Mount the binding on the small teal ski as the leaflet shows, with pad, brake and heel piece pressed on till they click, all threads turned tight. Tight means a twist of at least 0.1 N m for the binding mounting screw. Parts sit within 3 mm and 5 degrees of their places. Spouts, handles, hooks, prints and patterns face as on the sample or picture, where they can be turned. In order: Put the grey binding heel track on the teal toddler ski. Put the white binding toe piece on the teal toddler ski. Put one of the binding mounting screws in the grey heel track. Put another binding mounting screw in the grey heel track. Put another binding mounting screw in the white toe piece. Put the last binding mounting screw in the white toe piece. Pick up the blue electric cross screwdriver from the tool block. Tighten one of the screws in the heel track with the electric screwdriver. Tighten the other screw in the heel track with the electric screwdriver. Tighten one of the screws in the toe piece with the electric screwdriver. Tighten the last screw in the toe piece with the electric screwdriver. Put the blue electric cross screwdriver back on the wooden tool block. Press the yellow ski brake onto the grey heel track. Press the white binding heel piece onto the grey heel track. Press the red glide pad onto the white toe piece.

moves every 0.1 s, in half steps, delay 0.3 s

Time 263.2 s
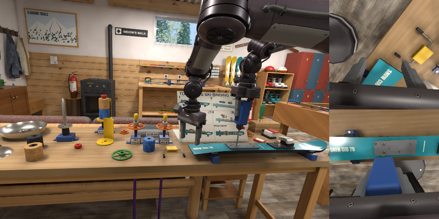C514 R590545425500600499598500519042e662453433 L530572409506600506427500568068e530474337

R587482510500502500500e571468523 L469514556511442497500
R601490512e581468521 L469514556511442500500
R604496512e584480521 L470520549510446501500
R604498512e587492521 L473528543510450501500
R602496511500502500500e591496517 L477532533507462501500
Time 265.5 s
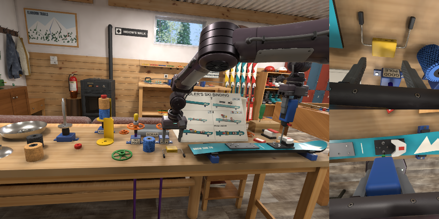C514 R647541432500600499599500517042e716447442 L514585434496597524401500484068e533486351

R501508499 L505534494
R501506499 L503536497
R501508499 L503532497
R503510497 L501520499
R504508498 L501508499
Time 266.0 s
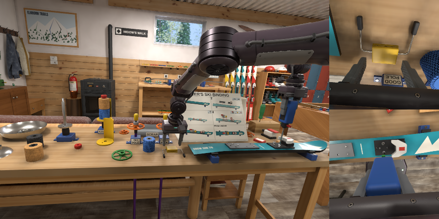C514 R647543432501600499599500516042e715448443 L515592433496597523401500484068e534489352

R504510498
R504514501
R504514501
hold
R504514498
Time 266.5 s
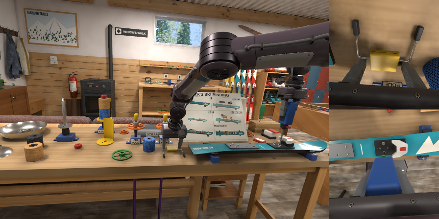C514 R647545432500600499599500516042e715448443 L515595433496597524401500484068e535491353

hold
hold
R506514500
hold
R506514500
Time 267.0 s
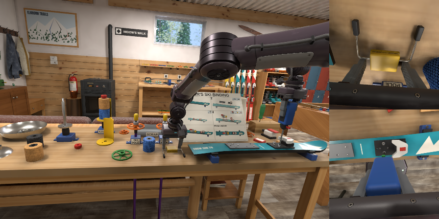C514 R647545432501600499599500516042e715448443 L515595433496597524401500484068e535491353

hold
R504514498
R504514498
hold
R506516500
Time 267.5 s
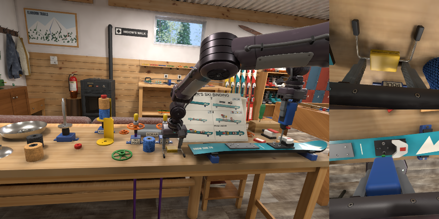C514 R647545432500600499599500516042e715449444 L515595433496597524401500484068e535491353

hold
hold
hold
hold
hold
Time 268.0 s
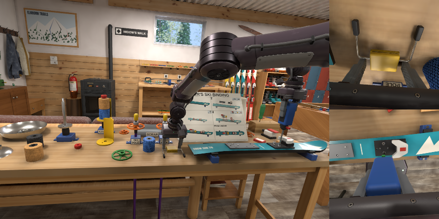C514 R647545432500600499599500516042e715449444 L515595433496597524401500484068e535491353

hold
hold
hold
hold
hold
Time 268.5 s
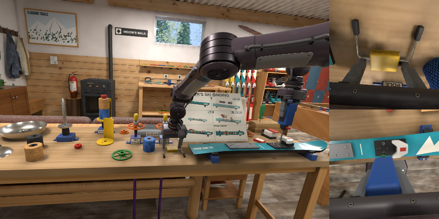C514 R647546432500600499599500517042e715449444 L515595433496597524401500484068e535491353

hold
hold
L503500500
hold
hold
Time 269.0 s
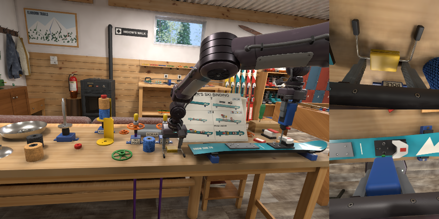C514 R647546432500600499598500518042e715449444 L515595433496597524401500484068e535491353

hold
R504508498500502500500
R504504498500500500500
R504500498
R504496498500500500500
R504494498 L501496499
R504490498
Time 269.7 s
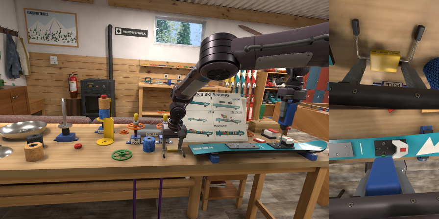C514 R647546432500600499598500518042e715449444 L515596433496597524401500484068e535491353

R503478500
R502468507
R499470524
R497480538500504500500
R497496535e494496500
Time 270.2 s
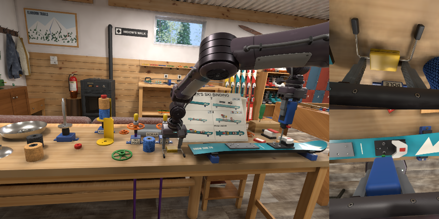C514 R647541434500600499598500518042e716447443 L515595433496597524401500484068e535491353

R499508521
R500508506
hold
R503496497
hold
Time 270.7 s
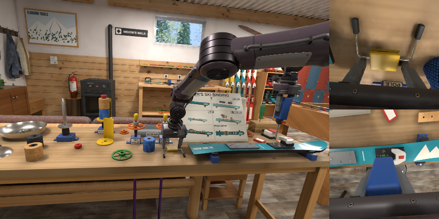C514 R646542440500600499599500516042e716447443 L515596433496597524401500484068e535491353

R503498500
R503504500
R501508499
R501508499
R503506497
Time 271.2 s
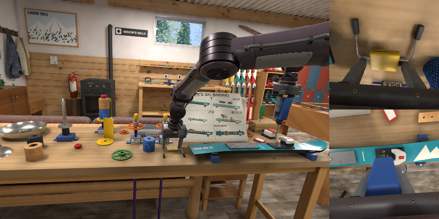C514 R646542440500600499599500516042e716447443 L515595433496597524401500484068e535491353

R503506497
R503508497
R501508499
R503510500
R503512500
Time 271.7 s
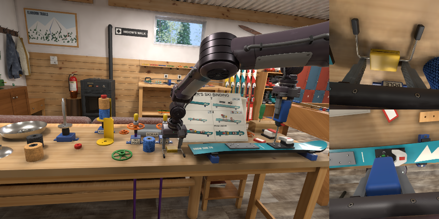C514 R646544440500600499599500516042e715449444 L515595433496597524401500484068e535491353

R503512500
R504514498501500501500
hold
hold
R503514500
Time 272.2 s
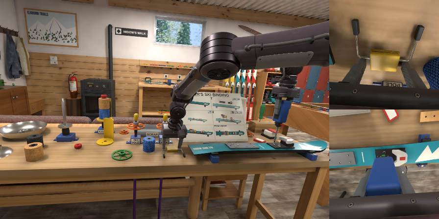C514 R646545440500600499599500516042e715449444 L515595433496597524401500484068e535491353

hold
R503514500
hold
R504514498
R504514498
